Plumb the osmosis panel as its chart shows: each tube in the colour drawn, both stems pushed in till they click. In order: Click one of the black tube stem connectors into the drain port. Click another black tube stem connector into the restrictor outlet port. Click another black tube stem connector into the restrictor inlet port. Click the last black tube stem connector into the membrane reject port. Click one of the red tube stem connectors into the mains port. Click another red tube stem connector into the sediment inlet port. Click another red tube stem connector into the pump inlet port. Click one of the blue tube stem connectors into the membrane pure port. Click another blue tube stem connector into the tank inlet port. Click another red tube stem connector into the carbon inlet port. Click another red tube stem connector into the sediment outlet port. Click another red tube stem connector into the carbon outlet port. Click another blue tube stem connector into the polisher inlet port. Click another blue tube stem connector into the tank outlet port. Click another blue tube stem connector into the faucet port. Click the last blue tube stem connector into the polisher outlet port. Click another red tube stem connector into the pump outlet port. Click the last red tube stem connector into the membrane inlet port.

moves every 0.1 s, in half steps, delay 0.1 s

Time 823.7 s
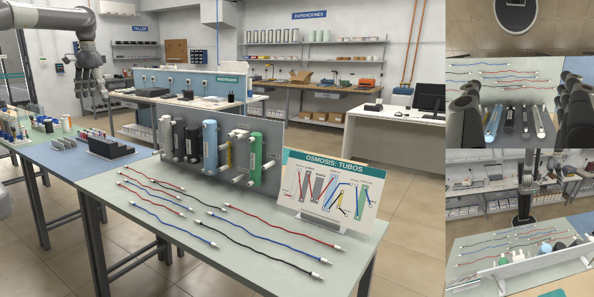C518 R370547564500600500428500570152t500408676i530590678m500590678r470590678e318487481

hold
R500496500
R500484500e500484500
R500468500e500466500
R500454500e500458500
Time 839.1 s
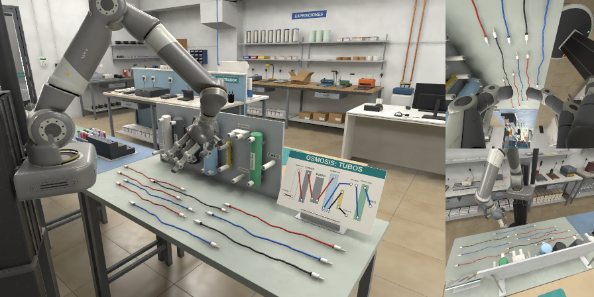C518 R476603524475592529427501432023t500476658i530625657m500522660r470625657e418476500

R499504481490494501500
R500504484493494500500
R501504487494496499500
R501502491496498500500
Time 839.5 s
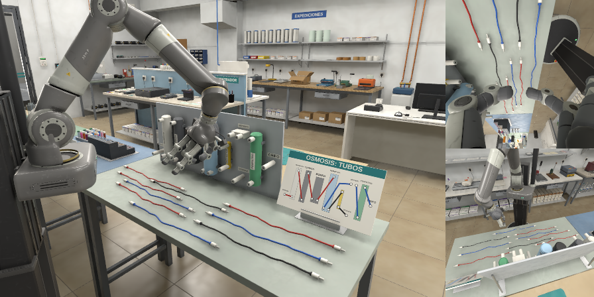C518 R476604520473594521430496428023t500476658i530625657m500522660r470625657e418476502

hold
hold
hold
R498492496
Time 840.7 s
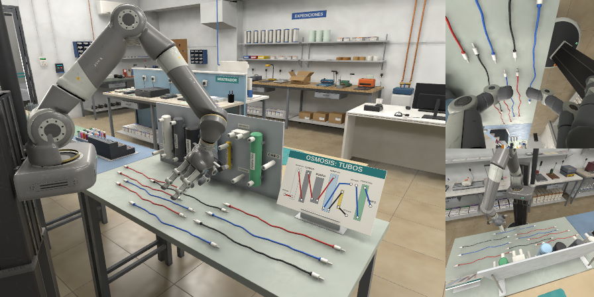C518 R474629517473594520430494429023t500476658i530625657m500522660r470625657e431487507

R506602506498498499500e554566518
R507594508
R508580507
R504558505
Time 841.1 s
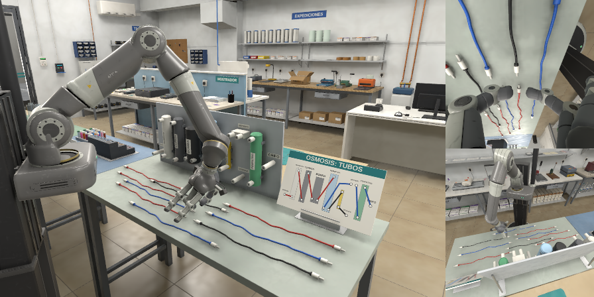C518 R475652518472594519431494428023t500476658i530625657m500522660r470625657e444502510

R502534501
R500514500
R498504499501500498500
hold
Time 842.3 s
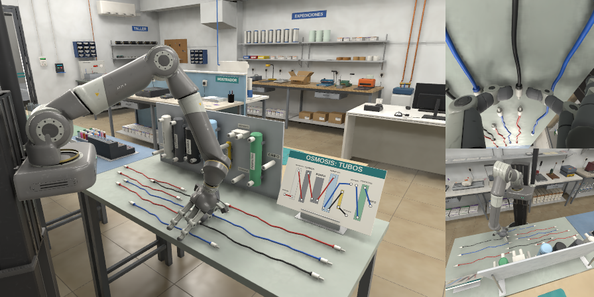C518 R475669519472594518434494425023t500476658i530625657m500522660r470625657e451515512

R498504499500500500500
hold
Rt500499502
Rt500504502m500496500
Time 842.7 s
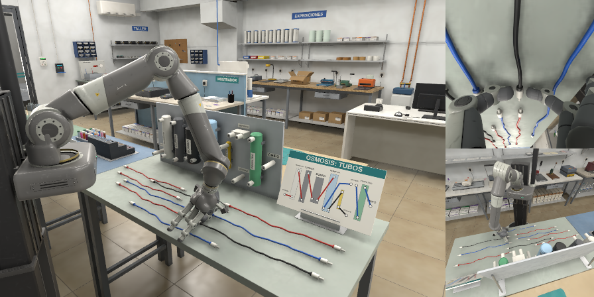C518 R475669519473595518434495425022t500477657i530625657m500522660r470625657e451515512

Rt500505501m500495500
R498504496m500495500
Rm500495500
Rt500502501m500495500
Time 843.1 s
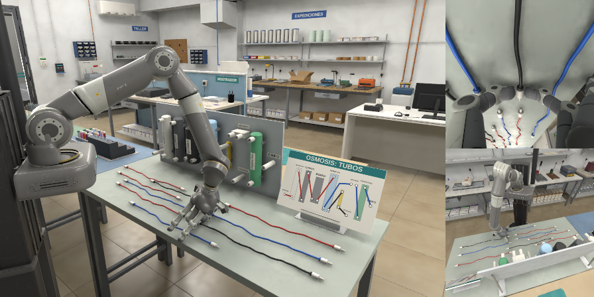C518 R475669519473595518434496425014t500480657i530625657m500518660r470625657e451515512

Rt500502501m500495500
Rt500500499i500499501m500497498r500499501
Rt500505497i500495505m500489493r500495505
Rt500510494i500493506m500482488r500493506
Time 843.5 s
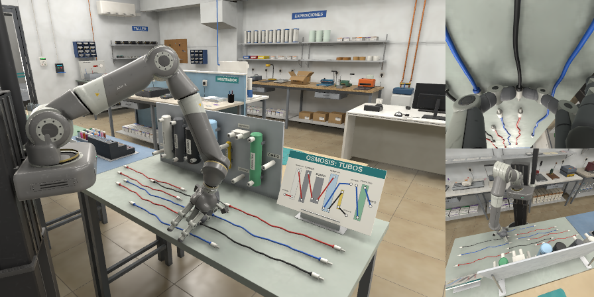C518 R475669519473595518434496425010t500481657i530625657m500514660r470625657e451515512

Rt500512494i500493506m500480488r500493506
Rt500513494i500493506r500492506
Ri500492506m500480488r500492506
Rr500492506
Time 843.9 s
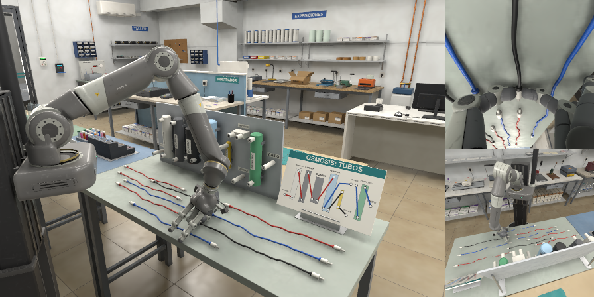C518 R475670518472595517434494425007t500482656i530622659m500513659r470617664e451515512

Ri500492506r500492505
Rr500492505
R499500502t500515492i500492506m500476484r500494504
R501482503503504499500t500519488m500469477r500494503
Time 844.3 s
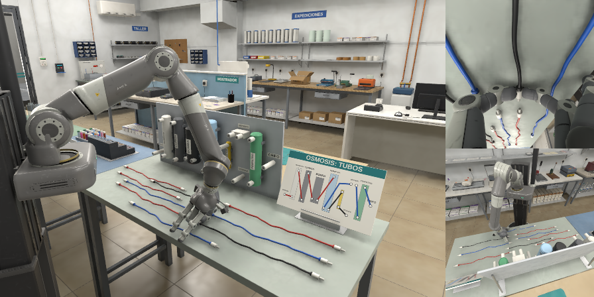C518 R475669518472595517434494425007t500483656i530621660m500513659r470607671e451516513

R502460504503510499500t500520487m500468476
R503432506500524500500t500520488i500492505m500468477
R507412516498540503500t500517490i500492505m500472481r500494503
R513414529494546510500t500514492i500492505m500476485r500493503
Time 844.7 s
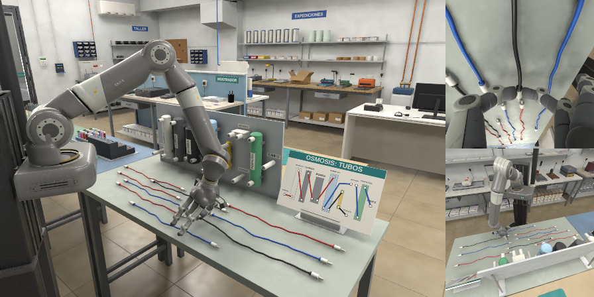C518 R476661519474595519427494432007t500483657i530612666m500513660r470600674e447508512

R521432535490546517500t500516491i500492505m500473482
R528452547489544523500t500518489i500492505m500470479
R533468551489544526500t500520487i500491504m500468476
R533484554491544527500t500521486i500493504m500466474
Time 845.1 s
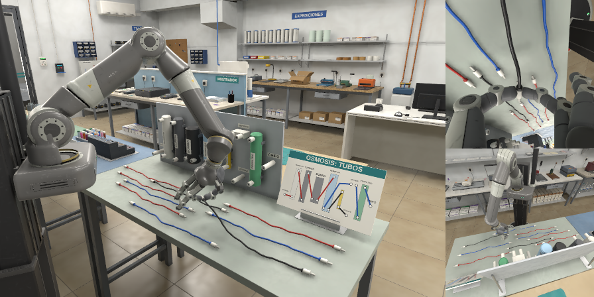C518 R480645527471593523410481462006t500483657i530602673m500513660r470594677e441502514

R532496556496544527500i500495502r500501500
R532506556498544527500
R532512553500544528500
R529516554503544527500
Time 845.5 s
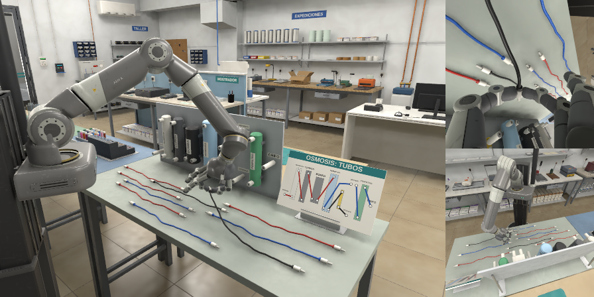C518 R487643539461587530408461494006t500483657i530595676m500513660r470595677e446511516

R527520553505544526500
R526522555508546526500
R524524558508546526500
R525526561511544525500
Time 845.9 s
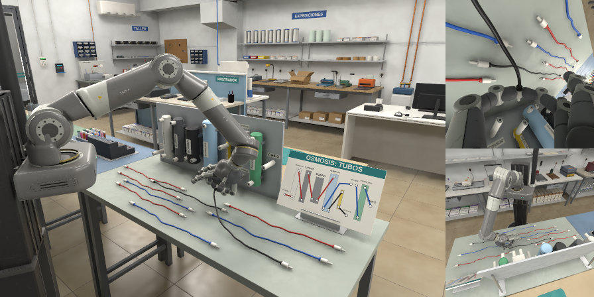C518 R493647552456577546421442523006t500483657i530595676m500513660r470595677e454523512

R527526564515544522500
R534522564514542520500
R536516561513536517500
R531510546509522508500
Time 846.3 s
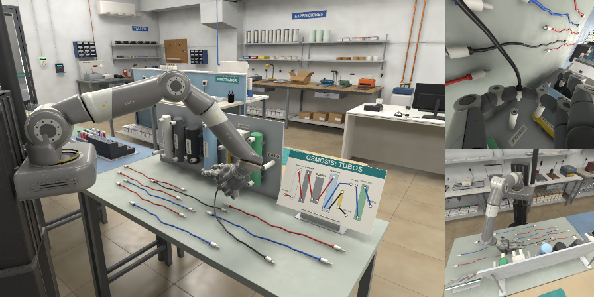C518 R499652566461565565444427539006t500483657i530595676m500513660r470595677e460534508

R522504529
R512500516t500520487i500499500m500468476r500499500
Rt500517489i500496502m500472480r500497501
Rt500514492i500492503m500476485r500494502
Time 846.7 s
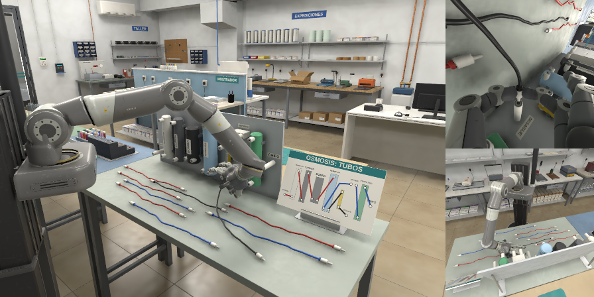C518 R504653574465561571450424541006t500483657i530594676m500513660r470594677e461540508

Rt500510494i500494503m500481489r500494502
R500500500t500510495i500499500m500483490r500498501
R504500505499500502500i500503499r500502499
R508500509498500503500i500505498r500504498
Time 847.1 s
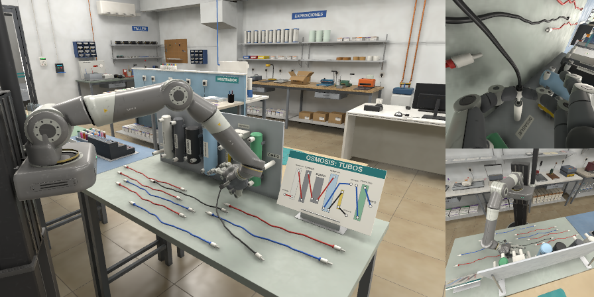C518 R504653574466561571450424541007t500483657i530588679m500513660r470589679e461540508

R508500509498500503500
R507502508
R507500508i500502499r500502499
R506498506
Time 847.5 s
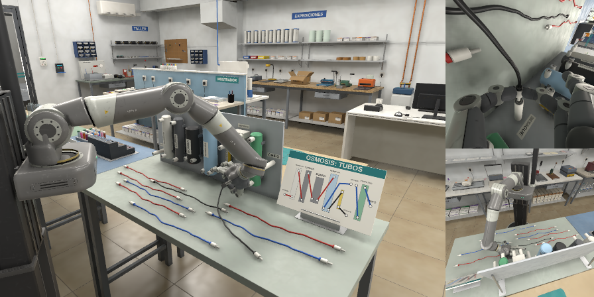C518 R506653576464561571452423542007t500483657i530593677m500513660r470592677e462543509

R506500506
R506500506
R506500506t500511493m500481488r500501500
R507500508t500511494
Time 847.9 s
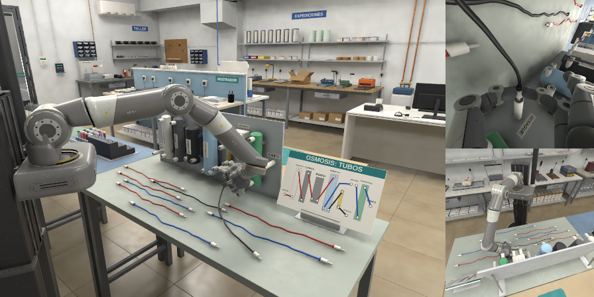C518 R507653577464561571452423542007t500483657i530594676m500513660r470594676e462544509

R508500509t500513492m500478485
R510500511t500515491m500475483
Rt500517489m500472480
Rt500519488m500469477
